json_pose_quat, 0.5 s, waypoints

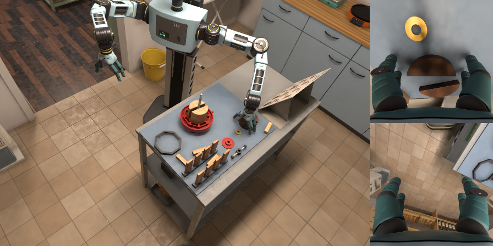R 554 -133 341, 0 0 -100, 0 100 0, 112, tips 19 -66 131, 19 66 131, -19 66 131, -19 -66 131. L 287 595 33, -6 3 -100, -53 -85 0, 112, tips 19 71 128, 19 -72 128, -19 -72 128, -19 72 128. Base. Camera 1355 536 1285, -58 -17 -80, -40 91 9
{"right": {"position": [0.554, -0.133, 0.341], "rotation": [0.000, -0.001, -1.000, 0.001], "gripper": 0.112, "thumb": [0.019, -0.066, 0.131], "index": [0.019, 0.066, 0.131], "middle": [-0.019, 0.066, 0.131], "ring": [-0.019, -0.066, 0.131]}, "left": {"position": [0.287, 0.595, 0.033], "rotation": [0.008, -0.961, 0.275, 0.035], "gripper": 0.112, "thumb": [0.019, 0.071, 0.128], "index": [0.019, -0.072, 0.128], "middle": [-0.019, -0.072, 0.128], "ring": [-0.019, 0.072, 0.128]}, "base": [0.000, 0.000, 0.000]}

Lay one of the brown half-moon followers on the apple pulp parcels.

{"right": {"rotation": [0.000, -0.001, -1.000, 0.000]}, "left": {"position": [0.286, 0.595, 0.030], "rotation": [0.009, -0.961, 0.275, 0.034], "thumb": [0.019, 0.072, 0.128], "middle": [-0.019, -0.062, 0.132], "ring": [-0.019, 0.064, 0.131]}, "base": [0.000, 0.000, -0.001]}
